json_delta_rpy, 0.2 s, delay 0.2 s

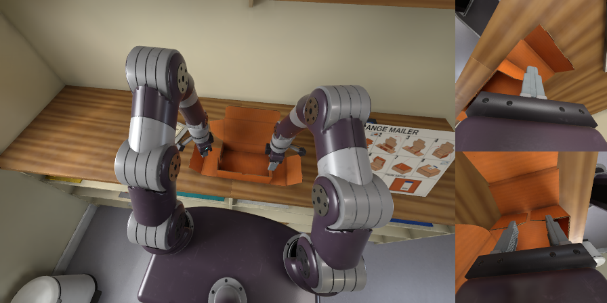R 432 -99 82, 1 0 -100, -100 -4 -1, 58. L 393 199 114, 1 0 -100, 79 62 1, 0. Base. Head 12 58. Camera 8 15 785, 52 11 -85, 21 -98 0

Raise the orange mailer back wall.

{"right": {"grip": 0.62}, "left": {"position": {"x": -2.6, "y": 16.6, "z": -3.0}, "rotation": {"roll": 0.0, "pitch": 0.0, "yaw": 7.7}}}
